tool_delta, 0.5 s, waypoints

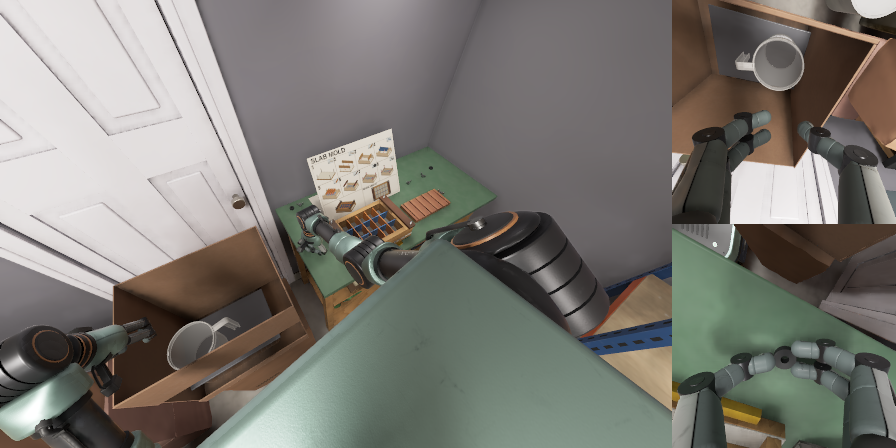R -96 837 480, -2 100 1, -87 -3 49, 14, tips 0 -17 128, 12 15 130, -12 14 130. L -442 544 85, -22 94 26, -76 0 -65, 28, tips 0 23 145, 12 -22 146, -12 -22 146. Base. Camera 1686, 0 80 60, 100 0 0

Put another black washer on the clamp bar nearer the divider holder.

R500500491500500500486t500504499i500496499m500497499 L500500500500500500499t500500500i500500500m500500500
